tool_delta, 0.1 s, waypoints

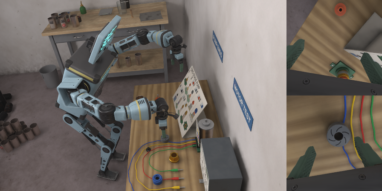R -10 1186 1157, -1 100 0, -2 0 -100, 75. L 129 1043 1660, 0 100 0, 43 0 -90, 110. Base. Camera 1256, -7 61 79, 99 12 0

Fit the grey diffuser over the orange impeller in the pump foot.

R501512510500500501500 L500500500500500501500
